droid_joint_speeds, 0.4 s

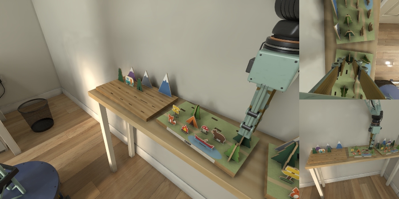R joints -10 79 45 0 56 46, 1075 181 854, 0 0 -100, -59 -80 0, 29. Torso joints 307. Camera 844 -232 1184, -18 82 -54, 98 21 0

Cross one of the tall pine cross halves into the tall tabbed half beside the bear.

[0.00, 0.00, 0.00, -0.01, 0.01, 0.01, 0.76, 0.000]
